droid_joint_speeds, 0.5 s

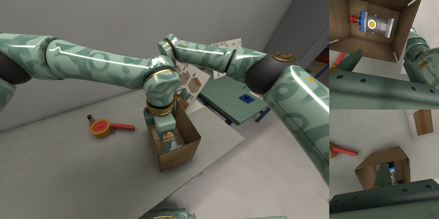R joints 103 10 -94 65 -113 103 7, 571 -26 235, 0 9 -100, 27 -96 -9, 0. L joints 114 12 -99 112 -106 96 -6, 362 -3 241, -1 1 -100, -96 -28 0, 108. Torso joints 314. Base. Head -3 46. Camera 156 -5 571, 69 -4 -72, -5 -100 0

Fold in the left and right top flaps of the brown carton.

[-0.15, -0.25, -0.19, -0.41, -0.04, -0.01, -0.16, 1.00, -0.23, -0.19, -0.17, -0.19, -0.18, -0.18, 0.10, 0.02, 0.000, 0.000, 0.000, 0.000, 0.00, 0.00]
